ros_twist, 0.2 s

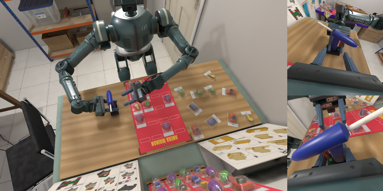R 508 -221 893, -5 89 -46, 100 5 0, 45. L 514 -158 947, 0 -90 -43, -100 -2 3, 55. Base. Camera 941 -120 1661, -51 9 -86, 24 97 -5

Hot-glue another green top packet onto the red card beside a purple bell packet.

right_twist: {linear: {x: 0.000, y: 0.000, z: 0.097}, angular: {x: 0.00, y: 0.00, z: 0.00}}
right_gripper: {position: 0.043}
left_twist: {linear: {x: 0.008, y: 0.090, z: -0.009}, angular: {x: 0.23, y: 0.01, z: -0.05}}
left_gripper: {position: 0.061}
cmd_vel: {linear: {x: 0.000, y: 0.000}, angular: {z: 0.00}}
